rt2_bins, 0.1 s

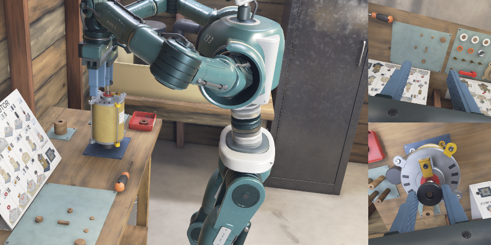R 483 -208 282, 0 -2 -100, 1 100 -2, 37. L 385 292 458, 1 0 -100, 2 100 0, 55. Base. Camera 78 1403 921, 6 -90 -43, -99 -10 7

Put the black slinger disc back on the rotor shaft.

0 128 128 128 128 128 128 193 128 128 128 128 128 128 128 128 128 128
